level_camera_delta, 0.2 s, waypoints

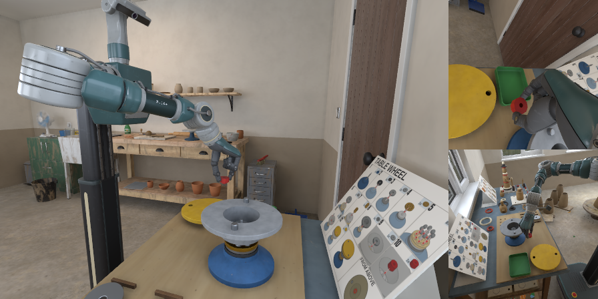R 2 210 699, -2 100 -1, 85 2 53, 14, tips 16 27 124, 16 67 125, 6 45 63, -10 43 56, -22 42 50. Base. Camera 400, 0 17 99, 100 -1 0

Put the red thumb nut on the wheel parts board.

R493501533499535500486t502515496i502483495m500500500r500499500l501499500 B500500500
